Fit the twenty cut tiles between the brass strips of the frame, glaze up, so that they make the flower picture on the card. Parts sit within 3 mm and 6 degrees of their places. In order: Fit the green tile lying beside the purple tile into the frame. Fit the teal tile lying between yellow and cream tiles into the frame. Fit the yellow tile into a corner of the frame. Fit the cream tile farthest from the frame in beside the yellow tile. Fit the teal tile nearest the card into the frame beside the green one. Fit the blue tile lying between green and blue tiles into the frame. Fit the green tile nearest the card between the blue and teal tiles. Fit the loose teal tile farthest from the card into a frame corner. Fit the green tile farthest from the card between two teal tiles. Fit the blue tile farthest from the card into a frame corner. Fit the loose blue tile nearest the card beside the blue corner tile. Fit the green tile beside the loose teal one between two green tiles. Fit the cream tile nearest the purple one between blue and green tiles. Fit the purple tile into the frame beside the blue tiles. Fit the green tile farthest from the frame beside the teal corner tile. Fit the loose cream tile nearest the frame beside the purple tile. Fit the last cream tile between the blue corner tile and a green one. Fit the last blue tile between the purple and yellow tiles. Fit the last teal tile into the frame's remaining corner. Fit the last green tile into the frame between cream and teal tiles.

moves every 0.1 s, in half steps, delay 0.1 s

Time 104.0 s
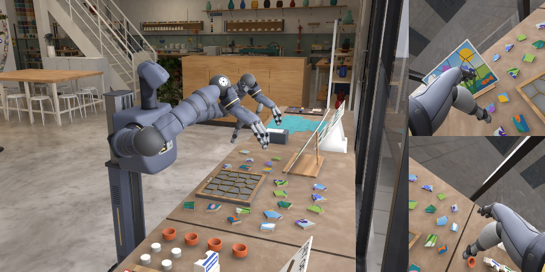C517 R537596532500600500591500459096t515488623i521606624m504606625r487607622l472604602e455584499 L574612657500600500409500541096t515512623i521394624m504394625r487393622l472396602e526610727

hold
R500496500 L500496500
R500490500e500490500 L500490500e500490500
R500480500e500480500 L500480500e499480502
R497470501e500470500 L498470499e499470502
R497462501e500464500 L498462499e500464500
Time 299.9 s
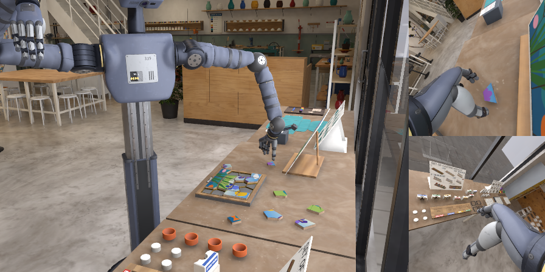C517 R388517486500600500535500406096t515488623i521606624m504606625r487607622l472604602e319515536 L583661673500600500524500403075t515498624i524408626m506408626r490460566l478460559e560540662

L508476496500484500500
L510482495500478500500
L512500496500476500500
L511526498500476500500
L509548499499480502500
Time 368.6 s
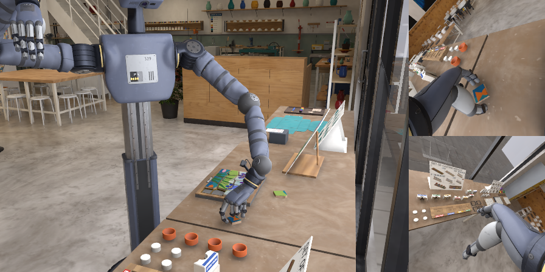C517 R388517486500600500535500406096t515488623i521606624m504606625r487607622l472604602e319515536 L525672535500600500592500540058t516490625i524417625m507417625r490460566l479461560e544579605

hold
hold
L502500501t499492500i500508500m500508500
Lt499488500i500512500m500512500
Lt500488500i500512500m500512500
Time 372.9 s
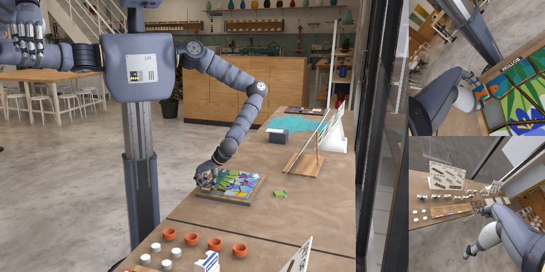C517 R388517486500600500535500406096t515488623i521606624m504606625r487607622l472604602e319515536 L499665591500600500592500461034t515479624i524430625m507430625r489458557l478459552e556569629

L502516501
L500510500
hold
L499500502
hold
hold
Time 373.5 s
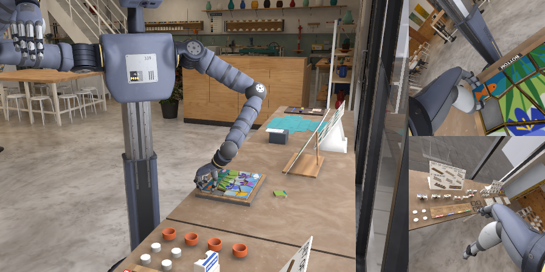C517 R388517486500600500535500406096t515488623i521606624m504606625r487607622l472604602e319515536 L500668592500600500592500461034t515479624i524430625m507430625r489458557l478459552e555570628

L500500500t501495499i500502499m499503499
Lt500498500i500501500m500501500
Lt500501500i500499500m500499500
Lt500502500i500498500m500498500
Lt500503500i500496500m500496500
Lt500503500m500496500
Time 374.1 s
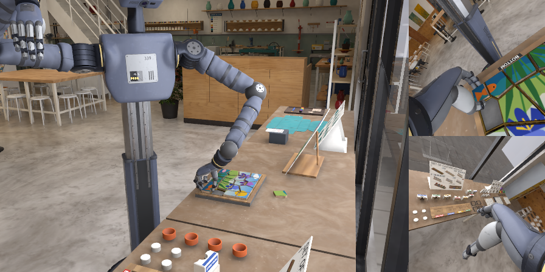C517 R388517486500600500535500406096t515488623i521606624m504606625r487607622l472604602e319515536 L500668592500600500592500461037t515481624i524429625m507429625r489458557l478459552e555570628

Lt500501500
Li500499500
hold
hold
L504482499500498500500t500507500i500491500m500491500r500501502l500501502
L513464500500492500500t500513500i500485500m500486500r500501504l500501504
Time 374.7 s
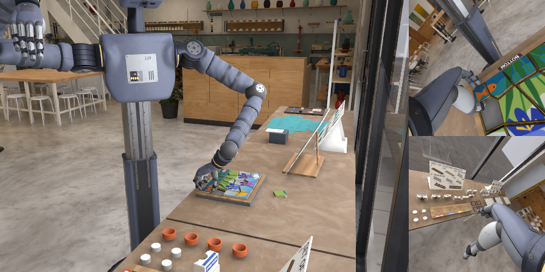C517 R388517486500600500535500406096t515488623i521606624m504606625r487607622l472604602e319515536 L500666592500600500592500462046t515484624i524423625m507423625r490458558l478459553e556569629

L530458498500480500500m500488500l500501503
L550460497500468500500i500494500
L565468498500456500500r500500502l501500502
L573480497500450500500
L576488495500448500500r500500502
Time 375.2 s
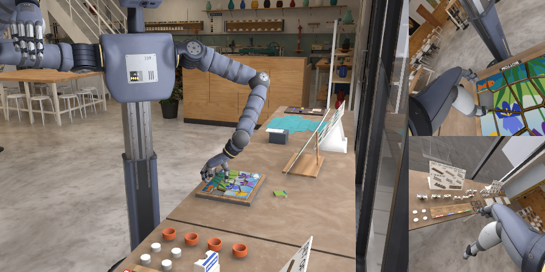C517 R388517486500600500535500406096t515488623i521606624m504606625r487607622l472604602e319515536 L514657591500600500600500493069t515495624i524411626m507411625r490459562l478460557e561557640

L576492495500448500500r500500502l500500502
L576494495500450500500r500500502
L578496496498450499500r500500502
L578496496498448499500
L575498497500448500500r500501501l501501501
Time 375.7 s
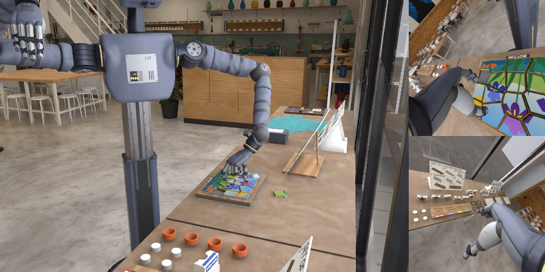C517 R388517486500600500535500406096t515488623i521606624m504606625r487607622l472604602e319515536 L532656590500600500593500536069t515496624i524411626m507411625r490459565l478460559e562550647

L575502497500448500500
L576506495501448498500
L576508495501450498500
L574512495500450500500
L573516497500450500500
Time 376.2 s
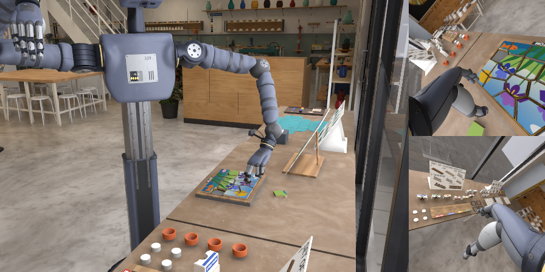C517 R388517486500600500535500406096t515488623i521606624m504606625r487607622l472604602e319515536 L553657589500600500566500576070t515496624i524411626m507411625r490460566l479461560e562546651

L573520497498450499500
L573524497499450497500
L570526495501452498500
L557526495500460500500
L546526497500468500500
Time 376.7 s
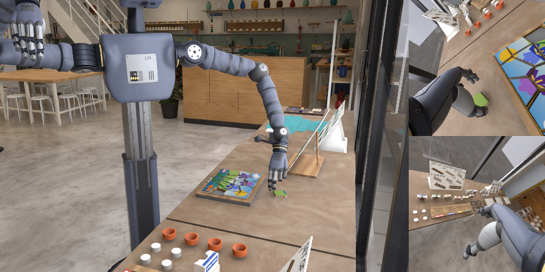C517 R388517486500600500535500406096t515488623i521606624m504606625r487607622l472604602e319515536 L574663588499600500522500598070t515496624i524411626m507411625r490460566l479461560e561552652

L528524499501480498500
L516518497499488497500
L507510498
hold
hold
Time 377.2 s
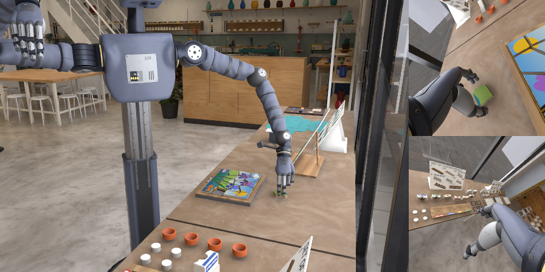C517 R388517486500600500535500406096t515488623i521606624m504606625r487607622l472604602e319515536 L579668587500600500511500599070t515496624i524411626m507411625r490460566l479461560e559556651

hold
L503514499
L507526498
L505524498
L503514499
hold
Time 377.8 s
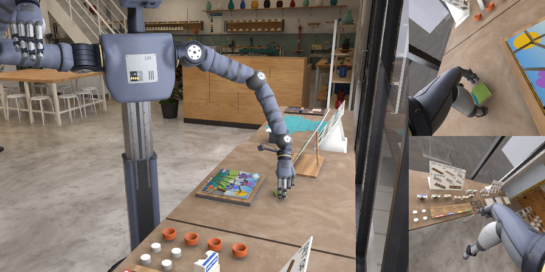C517 R388517486500600500535500406096t515488623i521606624m504606625r487607622l472604602e319515536 L580672587500600500511500599070t515496624i524411626m507411625r490460566l479461560e558561649

hold
hold
Lt500491500i500508500m500508500
Lt500488500i500511500m500512500
Lt500488500i500511500m500512500
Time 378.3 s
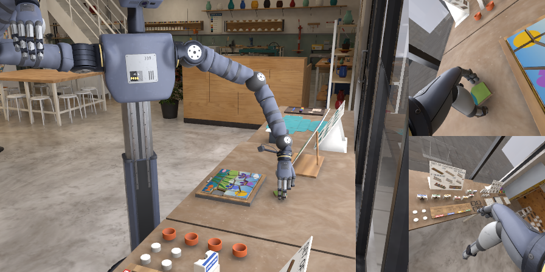C517 R388517486500600500535500406096t515488623i521606624m504606625r487607622l472604602e319515536 L580672587500600500511500599060t515491624i524416626m507416625r490460566l479461560e558561649

Lt500499500i500503500m500503500
Lt500497500i500501500m500501500r500500499l500499499
Lt501495499i500501499m500502499r500500497l501500497
Lt501493499i500503499m500504499l501500497
Lt500493499i500504500m500505499r500500497l501500497
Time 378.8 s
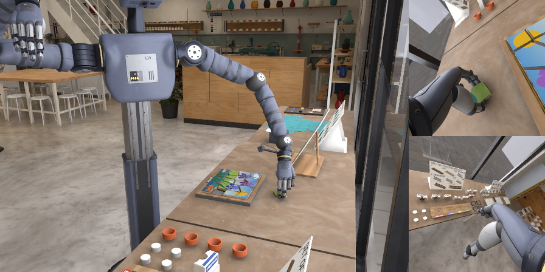C517 R388517486500600500535500406096t515488623i521606624m504606625r487607622l472604602e319515536 L580672587500600500511500599046t515483624i524423625m507422625r490460563l479461557e558561649

Lr500500497l501500497
Lm499505499
Lr500500497l500499498
L498492499500504500500r500499498
L494480498502510501500
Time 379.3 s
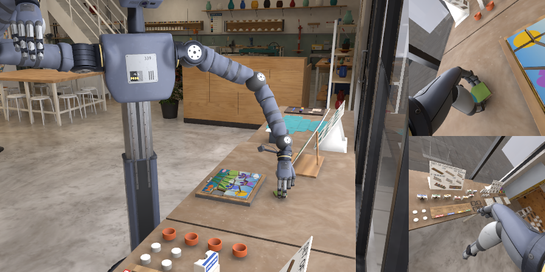C517 R388517486500600500535500406096t515488623i521606624m504606625r487607622l472604602e319515536 L579672587500600500512500599045t515483624i524424626m506423625r490460559l479460554e558560649

L486472497502524501500r500499499l500499499
L475470499500540500500
L467474499500552500500
L463480495500560500500r500499499
L462486495499564502500
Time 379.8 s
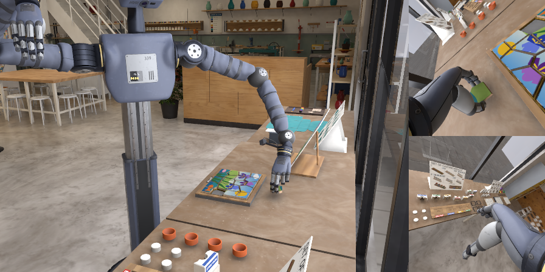C517 R388517486500600500535500406096t515488623i521606624m504606625r487607622l472604602e319515536 L573665586501600500549500587045t515483624i524424626m506423625r490459558l478459553e560556647

L461488497499564502500
L460490498502564501500
L461492497502564501500
L459494496500564500500
L458494498500564500500
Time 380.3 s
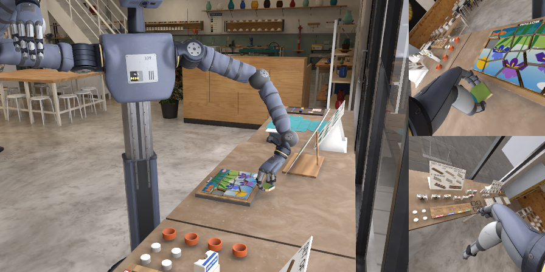C517 R388517486500600500535500406096t515488623i521606624m504606625r487607622l472604602e319515536 L562662585501600500590500543045t515483624i524424626m506423625r490458558l479459553e561558640

L456494499502564501500
L458494500502562501500e501504467
L455496501500562500500e501504467
L453498502499562502500
L451498506502562501500
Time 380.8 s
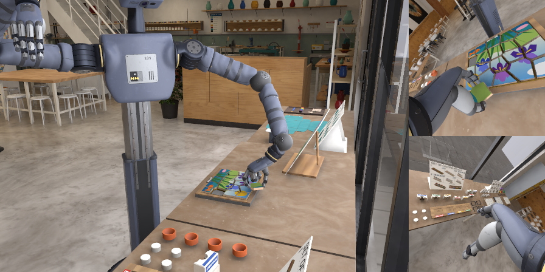C517 R388517486500600500535500406096t515488623i521606624m504606625r487607622l472604602e319515536 L550662585500600499599500485045t515483624i524424626m506423625r490458558l479459553e561559632

L451500506502562501500
L452500504500562500500
L454502505500562500500
L454502505500564500500
L454500505502564501500t499494499i499503499m501504499l500500499
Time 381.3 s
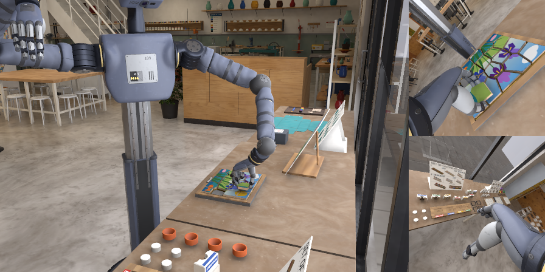C517 R388517486500600500535500406096t515488623i521606624m504606625r487607622l472604602e319515536 L537662587500600500573500432045t515483624i524424626m506423625r490458558l479459553e559562625

L454500503502562501500
L456502503500562500500
L459502502500564500500
L459502502500564500500
L458502500500564500500e483512458
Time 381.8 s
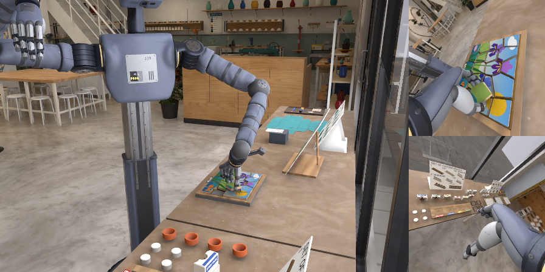C517 R388517486500600500535500406096t515488623i521606624m504606625r487607622l472604602e319515536 L525662588500600500522500402045t514484624i523424625m507423625r490458558l478459552e556566616

L460500500500564500500
L460500500501562498500
L460502500501562498500
L464504500500556500500
L470504500500548500500
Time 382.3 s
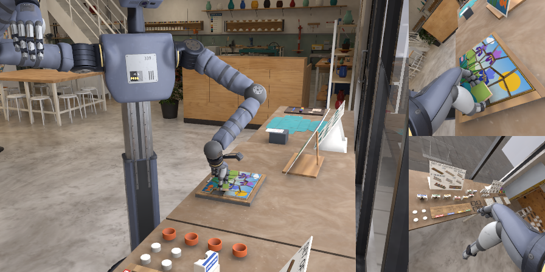C517 R388517486500600500535500406096t515488623i521606624m504606625r487607622l472604602e319515536 L515663587500600500469500405045t514484624i523424625m507423625r490458558l478459552e552569607

L478502501500536500500
L487502502500524500500
L491502501500512500500
Lt501493500i500502500
hold
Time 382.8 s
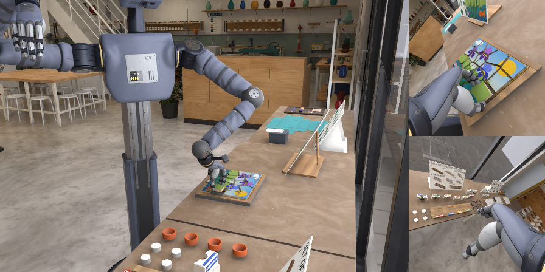C517 R388517486500600500535500406096t515488623i521606624m504606625r487607622l472604602e319515536 L511664587500600500446500416045t514484624i523424625m507423625r490458558l478459552e548571602

L500500500500500500500
hold
hold
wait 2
L502502501505498498500
L501506503511498493500
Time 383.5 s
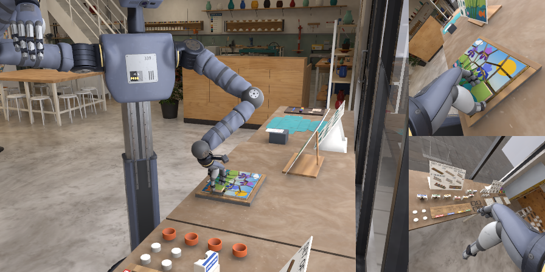C517 R388517486500600500535500406096t515488623i521606624m504606625r487607622l472604602e319515536 L511664588501600501447501415045t515484625i524424625m507423625r490458558l478459552e548572602

L500510500512498491500
L498514499511498493500
L498512499
L500508500503500499500
hold
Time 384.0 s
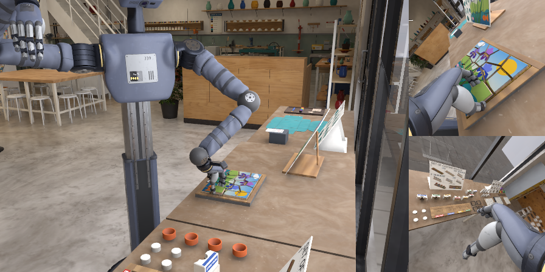C517 R388517486500600500535500406096t515488623i521606624m504606625r487607622l472604602e319515536 L511667588505600509448510415045t515484625i524424625m507423625r490458558l478459552e544575599

hold
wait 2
Lt501496500i500501500m500502500
Lt500501500i500501500m500501500
Lt500502500i500498500m500499500
Lt500503500i500497500m500497500
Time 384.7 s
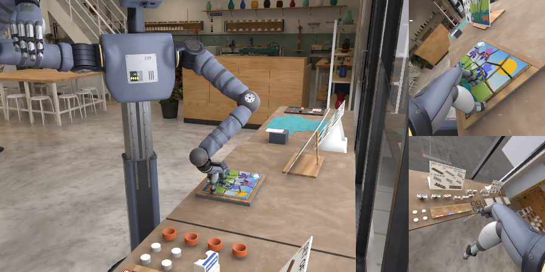C517 R388517486500600500535500406096t515488623i521606624m504606625r487607622l472604602e319515536 L511667588505599509448510415046t515485625i524424625m507422625r490458558l478459552e544575598

Lt500503500i500496500m500496500
Lt500503500i500497500m500497500
Lt500503500
hold
hold
hold
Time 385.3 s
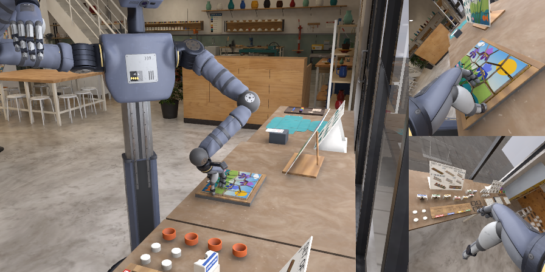C517 R388517486500600500535500406096t515488623i521606624m504606625r487607622l472604602e319515536 L511667588505599509448510415054t515488625i524419625m507419625r490458558l478459552e544575598

L501492503490500505500
L501484503481500510500
L501488503487500508500r500500502l500501502
L498496499t500499500i500499500l501502503
L490498486m499500500r500501506l501501505
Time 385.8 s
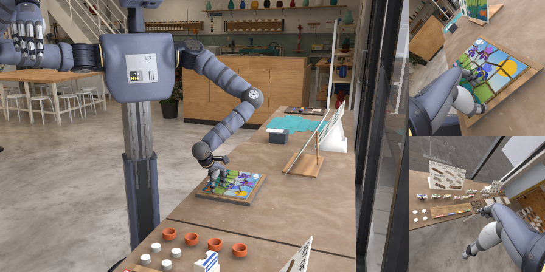C517 R388517486500600500535500406096t515488623i521606624m504606625r487607622l472604602e319515536 L511665588500600500448500415055t515489625i524419625m507419625r490458559l478460554e548572602

L482496472
L480500467r500501505l500500502
L482504468r500500502l500500502
L488510481499500502500r500500502
L496512494l500500502
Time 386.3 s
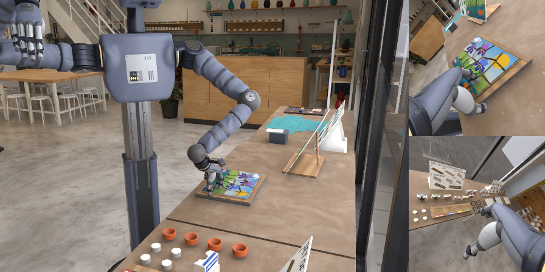C517 R388517486500600500535500406096t515488623i521606624m504606625r487607622l472604602e319515536 L507665581500600500447500415055t515488625i524419625m506419625r490459565l479461558e544574598

hold
hold
L500502500
hold
L500500500t500504499i500495500m500495500
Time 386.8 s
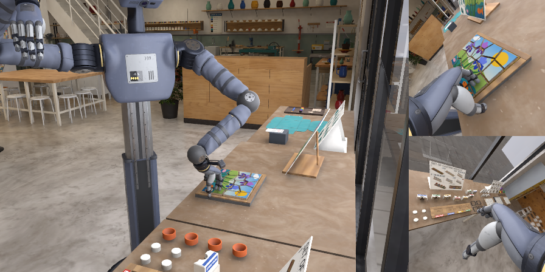C517 R388517486500600500535500406096t515488623i521606624m504606625r487607622l472604602e319515536 L507666581500600500447500415054t515488625i524419625m506419625r490459566l478461559e543574597

L500482500t500512500i500485500m501484500
L502458501t500520499i500478499m501473499
L502428501t501519499i500482499m500479500
L499406502m500491500
L501392503
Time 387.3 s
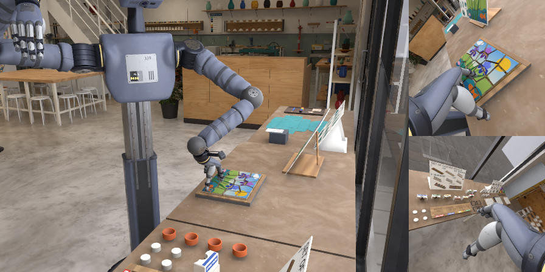C517 R388517486500600500535500406096t515488623i521606624m504606625r487607622l472604602e319515536 L507652581500600500447499415096t515511623i524394624m507392625r490459566l479461559e548568598

L501388504m500501500e532438494
L500400506e526428480
L501418509e520430480
L505440517e517450495
L506462525e514462503
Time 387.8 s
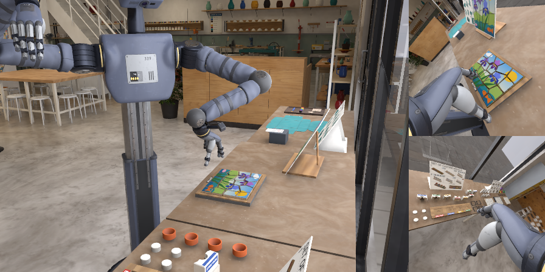C517 R388517486500600500535500406096t515488623i521606624m504606625r487607622l472604602e319515536 L507628583500600499447499415096t515512623i524394624m507393625r490459566l479461559e555552596

L509484546e514472514
L511500557
L508510548
L504514531
L503510514
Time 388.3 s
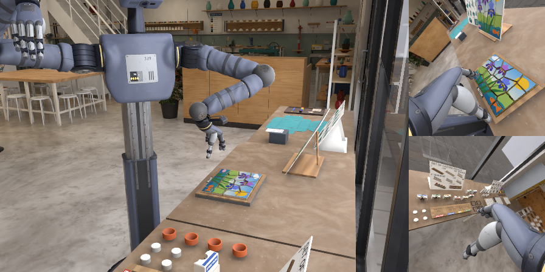C517 R388517486500600500535500406096t515488623i521606624m504606625r487607622l472604602e319515536 L509627594500600499448499415096t515512623i524394624m507393625r490459566l479461559e559549602

hold
hold
hold
hold
hold
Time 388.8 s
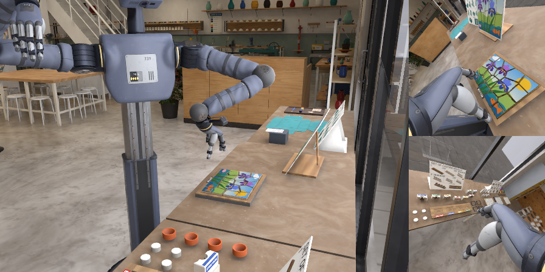C517 R388517486500600500535500406096t515488623i521606624m504606625r487607622l472604602e319515536 L509628595500600500447500415096t515512623i524394624m507393625r490459566l479461559e559549602

hold
hold
hold
hold
hold
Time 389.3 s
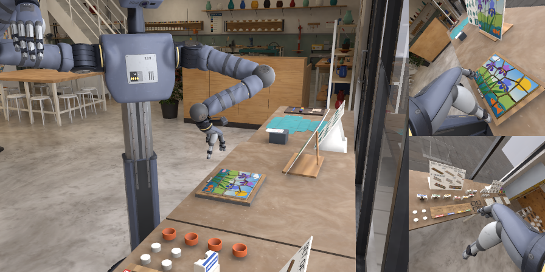C517 R388517486500600500535500406096t515488623i521606624m504606625r487607622l472604602e319515536 L509628595500600500447500415096t515512623i524394624m507393625r490459566l479461559e559549602

hold
hold
hold
hold
hold
